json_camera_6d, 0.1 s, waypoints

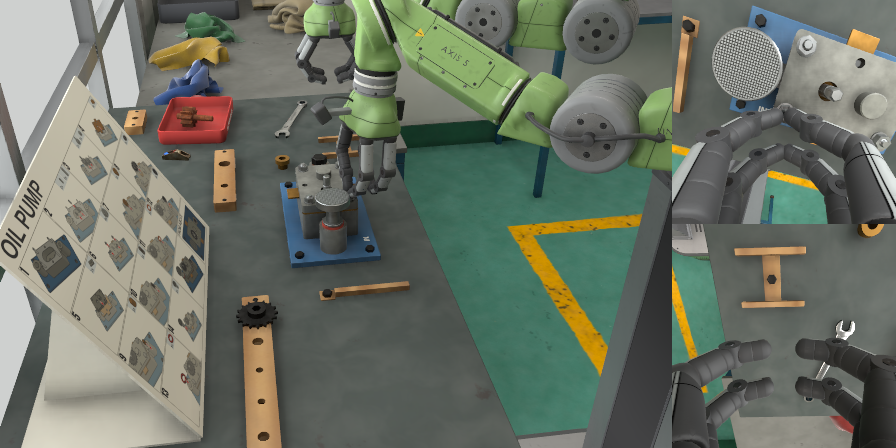R -10 -272 1339, 1 84 54, -99 8 -11, 18, tips 18 -17 131, 18 17 130, -18 17 130, -18 -17 130. L 39 -56 1049, -9 86 50, -40 -49 77, 0, tips 20 7 144, 18 -9 146, -18 -4 145, -18 5 145. Base. Camera 606, -2 -84 -54
{"right": {"position": [-0.010, -0.272, 1.339], "rotation": [0.135, 0.534, -0.835, -0.991, 0.085, -0.106], "gripper": 0.018, "thumb": [0.018, -0.017, 0.131], "index": [0.018, 0.017, 0.130], "middle": [-0.018, 0.017, 0.130], "ring": [-0.018, -0.017, 0.130]}, "left": {"position": [0.039, -0.056, 1.049], "rotation": [-0.912, 0.132, -0.389, -0.400, -0.493, 0.772], "gripper": 0.000, "thumb": [0.020, 0.007, 0.144], "index": [0.018, -0.009, 0.146], "middle": [-0.018, -0.004, 0.145], "ring": [-0.018, 0.005, 0.145]}, "base": [0.000, 0.000, 0.000]}

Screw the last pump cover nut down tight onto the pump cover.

{"right": {"position": [-0.011, -0.272, 1.339], "rotation": [0.135, 0.534, -0.835, -0.991, 0.086, -0.105], "gripper": 0.018, "thumb": [0.018, -0.017, 0.131], "index": [0.018, 0.016, 0.130], "middle": [-0.018, 0.017, 0.131], "ring": [-0.018, -0.016, 0.131]}, "left": {"position": [0.037, -0.060, 1.046], "rotation": [-0.912, 0.137, -0.387, -0.401, -0.493, 0.772], "gripper": 0.017, "thumb": [0.018, 0.017, 0.147], "index": [0.018, -0.017, 0.147], "middle": [-0.018, -0.015, 0.146], "ring": [-0.018, 0.015, 0.146]}, "base": [0.000, 0.000, 0.000]}
